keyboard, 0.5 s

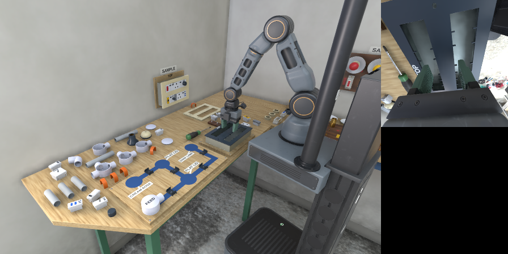R 208 545 1046, 0 100 1, 77 1 -63, 56. Base. Camera 626, 0 46 89, 100 0 0

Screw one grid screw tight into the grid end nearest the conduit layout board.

> a40 r5 w108 q30 x31
